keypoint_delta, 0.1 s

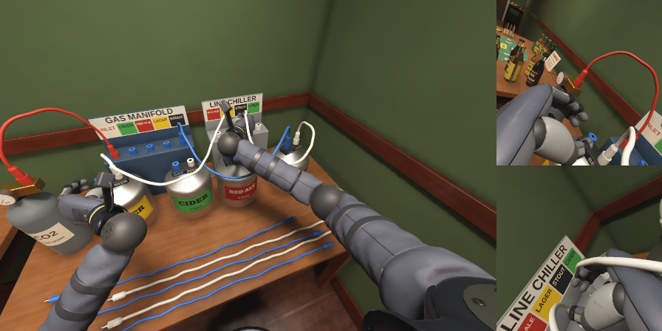R -46 354 657, -43 26 87, 89 -3 45, 22, tips 14 29 124, 23 65 125, 7 66 125, -10 42 59, -22 41 53. L -401 362 319, -36 31 88, 93 17 32, 23, tips 15 -28 124, 24 -66 125, 6 -65 125, -10 -40 66, -21 -39 59. Base. Camera 683, 0 68 74, 100 0 0

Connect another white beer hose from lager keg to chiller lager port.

R529462474488520482493522491t500500500i501500500m500500500r500499504l500499503 L481467492523525495513522501t500500500i500499500m500500500r500500500l500500499 B500500500
